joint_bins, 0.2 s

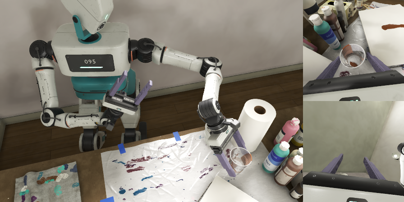R joints 49 -6 -69 88 40 42 -74, 369 218 1096, 4 50 87, -2 87 -50, 85. L joints 67 74 -56 94 -132 85 66, 539 597 821, 41 50 -77, 78 -63 1, 105. Torso joints 168. Camera 978 268 1652, -68 0 -74, 1 100 -1

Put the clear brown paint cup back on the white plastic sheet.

128 128 128 128 128 128 128 169 135 131 133 142 132 146 130 209 128
